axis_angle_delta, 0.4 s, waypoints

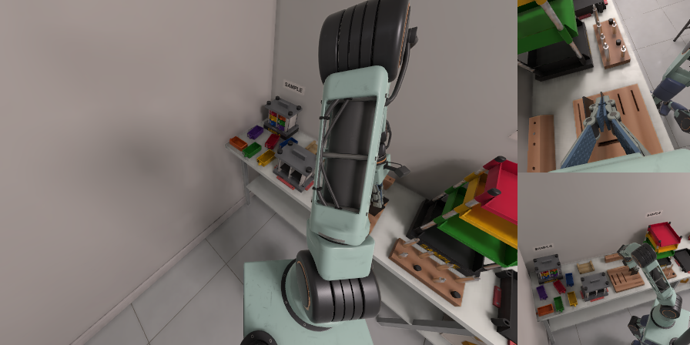R 287 -327 83, -36 -36 -86, -68 73 -2, 1. Base. Camera -4 131 647, 63 -3 -78, -6 -100 0

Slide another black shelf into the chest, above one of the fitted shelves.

position: 0.0 0.9 3.3; rotation: -0.08 -1.00 0.03 0.5; gripper: 0.0
base: 0.0 0.0 0.0
